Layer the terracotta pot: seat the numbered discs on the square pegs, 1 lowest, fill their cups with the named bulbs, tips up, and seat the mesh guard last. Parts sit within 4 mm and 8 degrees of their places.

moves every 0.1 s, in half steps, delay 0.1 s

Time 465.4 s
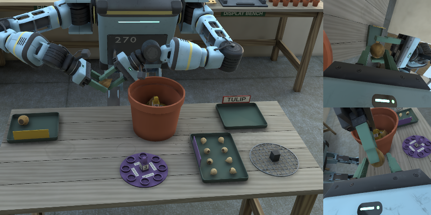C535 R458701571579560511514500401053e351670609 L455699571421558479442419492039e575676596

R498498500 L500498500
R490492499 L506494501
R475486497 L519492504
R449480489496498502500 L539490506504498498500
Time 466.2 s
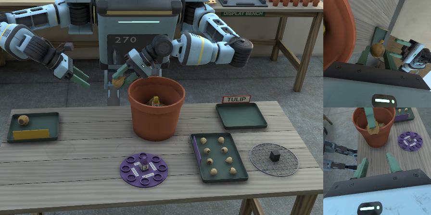C535 R436696567571570510525487404053e345666618 L472697573430569480437428471039e586671601

R381518474456454539500 L588500511553452464500e519436506
R378544485458448543500 L590500511550444460500e508440503
R377574497462446542500 L590500511546440461500e502440504
R374602511466442544500 L590502511540436460500
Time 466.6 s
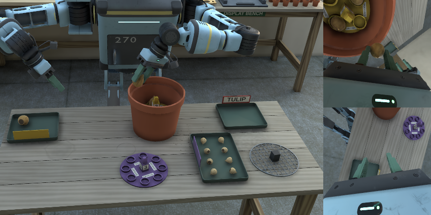C535 R410705563544589506564473428053e342664623 L492697575459590487444464425039e589658602

R374618523473440545500 L588506511536436458500
R374622529479440545500 L588524511529434455500
R382612529482444542500 L585546509521436455500
R408588524487456534500 L571576508514446462500
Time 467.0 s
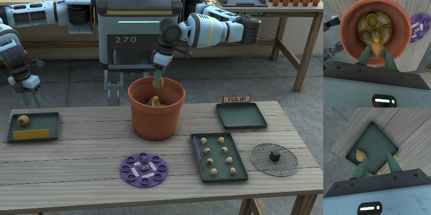C535 R383730569511599502594490467053e339664634 L511702578494600496481495402039e589651603

R437560517494468523500 L553596506509458471500
R469532507497484512500 L530590503504476481500e495532492
R488512501499494506500 L512570501e493522495
L502540500500498498500e500516498
